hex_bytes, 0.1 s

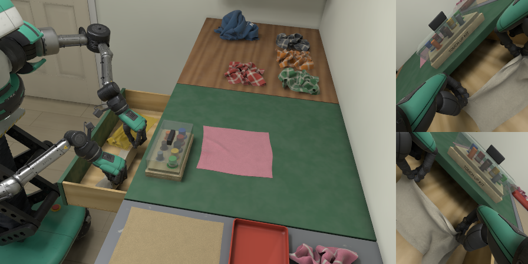R -238 876 860, 0 100 0, 100 0 4, 0, tips 14 34 124, 24 45 124, 7 47 124, -10 43 56, -22 42 51. L -200 862 1046, 0 100 0, -93 0 37, 0, tips 17 -43 122, 26 -53 126, 6 -51 123, -10 -42 56, -22 -42 51. Base. Camera 1643, 3 60 80, 100 -5 0

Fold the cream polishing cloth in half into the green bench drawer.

800800800800800800FFF8008008008008008008008008008008008008008008007FB7F680780D7FE800FFF800800800800800800800800800800800800800800800800800800
